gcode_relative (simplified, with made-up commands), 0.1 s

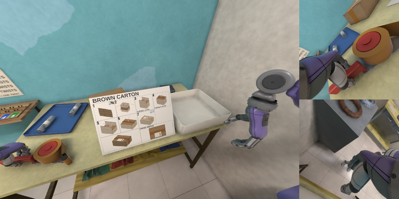R 313 -398 193, 42 23 -88, -90 -6 -44, 60, tips 15 9 124, 21 84 125, 4 84 125, -13 85 121. L 453 547 24, 2 17 -99, -99 12 0, 17, tips 16 -27 124, 22 -58 126, 4 -58 125, -12 -57 121. Base. Camera 133 -16 546, 78 -15 -60, -19 -98 0

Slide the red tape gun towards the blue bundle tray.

T1 G91 G1 X0.0 Y0.0 Z0.0 A0.0 B0.0 C0.0 S60.5
T2 G91 G1 X6.2 Y4.4 Z0.1 A0.0 B-0.1 C-3.9 S2.1
